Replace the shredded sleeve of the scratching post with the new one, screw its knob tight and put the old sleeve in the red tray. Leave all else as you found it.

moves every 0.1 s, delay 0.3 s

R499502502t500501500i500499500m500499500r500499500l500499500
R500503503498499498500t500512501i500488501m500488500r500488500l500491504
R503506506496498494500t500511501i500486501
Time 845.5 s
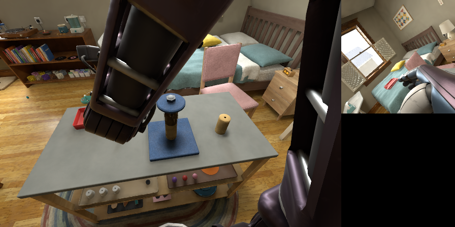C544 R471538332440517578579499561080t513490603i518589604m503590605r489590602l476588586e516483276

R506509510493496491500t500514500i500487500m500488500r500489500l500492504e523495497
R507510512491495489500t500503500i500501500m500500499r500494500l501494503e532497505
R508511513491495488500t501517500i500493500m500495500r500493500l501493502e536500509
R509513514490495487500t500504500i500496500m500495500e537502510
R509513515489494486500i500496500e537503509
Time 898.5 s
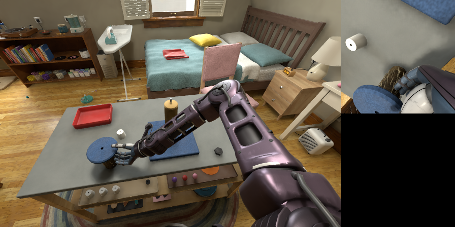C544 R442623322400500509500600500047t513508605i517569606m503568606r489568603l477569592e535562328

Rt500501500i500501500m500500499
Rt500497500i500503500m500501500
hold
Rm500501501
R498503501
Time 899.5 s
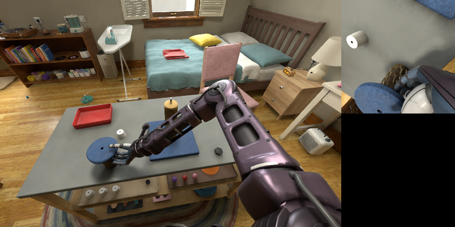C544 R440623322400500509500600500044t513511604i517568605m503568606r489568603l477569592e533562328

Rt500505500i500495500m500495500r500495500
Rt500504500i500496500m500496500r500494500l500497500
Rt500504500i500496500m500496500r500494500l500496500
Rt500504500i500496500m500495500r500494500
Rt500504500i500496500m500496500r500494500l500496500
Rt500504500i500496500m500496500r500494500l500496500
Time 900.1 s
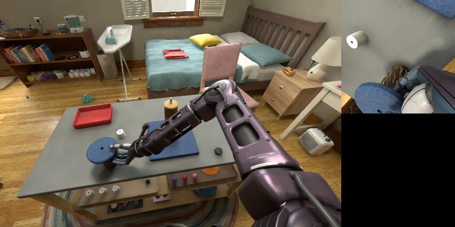C544 R440623322400500509500600500032t513517604i517561605m503561605r489560603l477564592e533562328

Rt500504500i500496500m500495500r500494499l500496500
Rt500504500i500496500r500494499l500495500
Rt500504500i500496500m500496500r500499500l500495500
Rt500504500i500496500m500495500l500494500
Rt500504500i500496500r500501500l500494500
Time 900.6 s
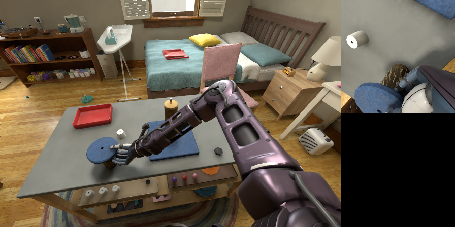C544 R440623322400500509500600500019t513522604i517555605m503554605r489552602l477558592e533562328

Rt500499500i500496500m500501500l500494500
Rt500506498i500498499m500498499r500498499
Rt501518494i500493497m500495498
Rt503527489i500488495m500492497r500497499
Rt503528487i499486494m500492496r501496499
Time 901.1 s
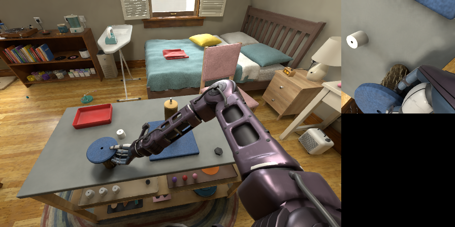C544 R440623322400500509500600500014t513524605i517550606m503551605r489551602l477549592e533562328

Rt503527488i499485494m501491496l500499500
Rt503526488
hold
Rr500496499
hold
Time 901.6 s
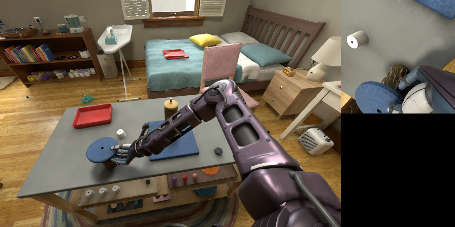C544 R440623322400500509500600500009t513528604i518551605m503550605r490550602l477547592e533562328

R499496502
R501485502
R509474503
R521466505500498500500
R530463507500497500500
R535463509500497500500
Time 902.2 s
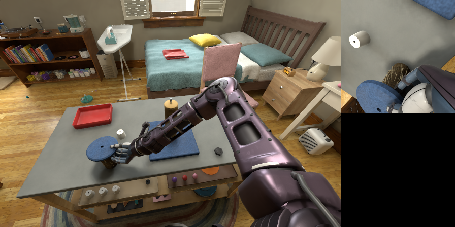C544 R440620322400500509500600500009t514528604i518551605m504550605r490549602l477547592e534558328

R536464511500496500500t500526488i499484493r500496499
R537465512500496500500
R536469513500496500500
R531474514499496500500
R529476515499497501500e537482475
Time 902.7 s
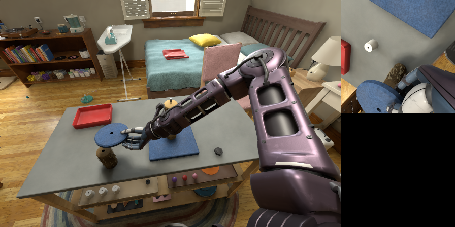C544 R457600325400500505500600500009t514528604i518551605m504550605r490548602l477547592e551538324

R532477519500497500500e544493473
R538478523500496500500e548502470
R541480528500495500500e544511472
R540482531500495500500e540520475
R539487535500495499500r501495498e532525481
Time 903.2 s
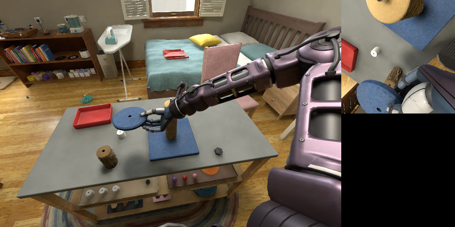C544 R478584334400500498500600500009t514528604i519550605m504550605r489548602l477547592e575529311

R539493538500495499500e523523486
R537499540501496500500e514522493
R534505540500496500500e507519498
R524513530500497500500
R510519516
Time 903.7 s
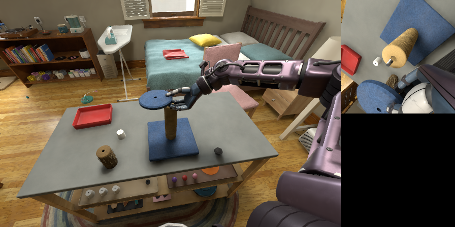C544 R498576348401500490500600500009t514528604i519550605m504549605r490548602l477547592e584538307

R502515507
R500507503
hold
hold
hold
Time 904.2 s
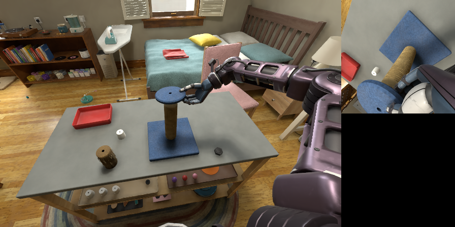C544 R508581359401500485500600500009t514528604i519550605m504549605r490548602l477547592e581545310

hold
Rt499526489
R499501503
hold
R499501503
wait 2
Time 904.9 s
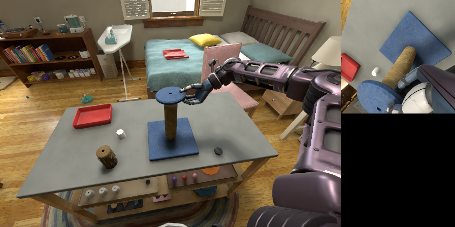C544 R509581360401500486500600500009t514528604i519550605m504549605r490548602l477547592e581545310

R500506501504500505500
R500511500508500510500
R500513501506500508500
R500514502
R499510503
hold
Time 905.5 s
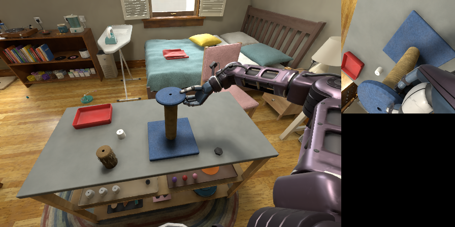C544 R509584359401492485491599507009t514527604i519550605m504549605r490548602l477547592e584549309

R499502502
hold
hold
R499502502
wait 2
R499502502
hold
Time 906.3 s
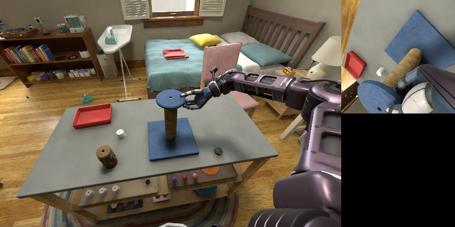C544 R509587359401491485490599508009t514527604i519550605m504549605r490548602l477547592e583550309

hold
hold
R500506502
R500511502t499527487i498485494m500493497
R499512502
R499512502
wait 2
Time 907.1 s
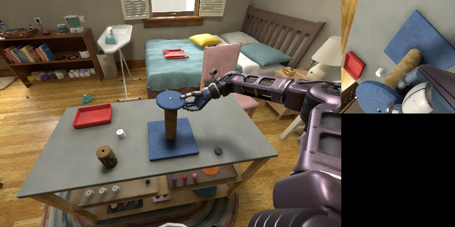C544 R509589359401491485490599508009t514528604i518550605m504549605r490548602l477547592e583551309

hold
R500502502t499514495i499492497m500496498r500497499
Rt500499500i500499500m500499500r500499500
R501502502t500498500i500502500m500502500r500502500l500502500
R503502503t500497500i500504500m500505500r500505500l500505500
R512503504t499492500i500511500m500511500r500511500l499514500
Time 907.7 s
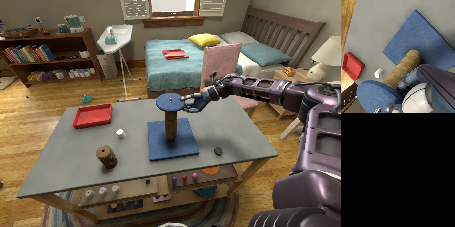C544 R509591359401491485490599508010t514527604i517550605m504549605r490548602l477547592e583552309

R523505505500500499500t499481499i500519500m500517500r500521500l500520500
R530509504503498495500t499484499i500515500m500515500r500517500l500516500
R531512501506495490500t500491500l501510499
R524514497508494487500m500504500l501506499
R516514495509494485500t500501500r500501500e517491481
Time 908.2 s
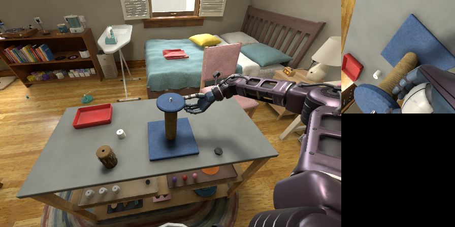C544 R514592360401492485491599508032t513517605i517562605m503561605r489560603l476560593e585553308

R512514494509494485500r500501500l500502500e515491484
R511515494509493485500
R511515494509493485500
R511514494509494485500
R510514493509494485500e518502479
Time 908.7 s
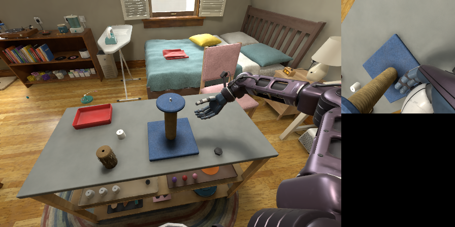C544 R527599357404517476512597523049t513508604i517570605m503570605r489570602l477572592e588551305

R510514493509493485500e517505480
R510514493509493485500e516503480
R510515493509494485500
R510515493509494485500
R510515493509493485500
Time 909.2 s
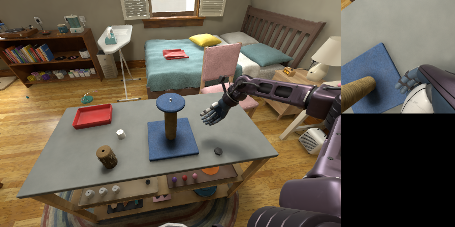C544 R533607352417547471533585542049t513509604i517570605m503570605r489571602l477572592e592550301

R510515493509493485500
R509515492509494485500
R509515492509494485500
R510515492509494485500
R510515492509494485500
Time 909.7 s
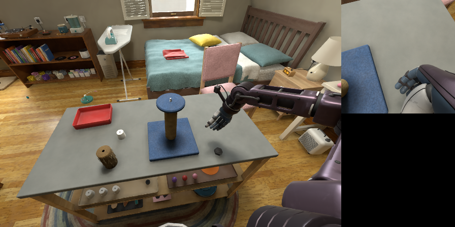C544 R540616347437573472548564560049t513509604i517570605m503570605r489571602l477572592e595551297

R509516492509493485500e512511482
R509516492509493485500e511511483
R510516491509494485500e511510483
R509516491508494485500
R509518491508494485500
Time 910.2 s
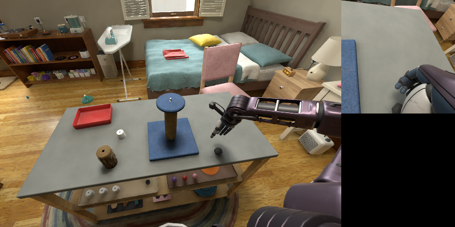C544 R547623343463591481554537576049t513509604i517570605m503570605r489571602l477572592e597553294

R509521492509494486500
R508525493508494487500
R505527495505496491500
R502525498503498495500e503513493
R500516500e508511488
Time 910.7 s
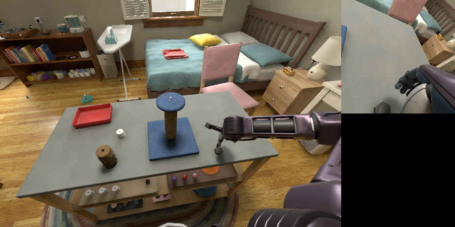C544 R553632338491599495551509586049t513509604i517570605m503570605r489571602l477572592e597556294

Re509503487
hold
hold
R498509502500496500500
R497517502500493500500
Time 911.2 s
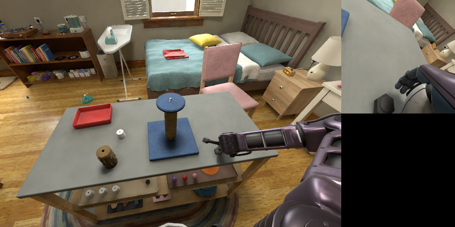C544 R555642336500600500548500588049t513509604i517570605m503570605r489571602l477572592e595561297

R498519502500495500500
R498517501500497500500
R499511501
hold
hold
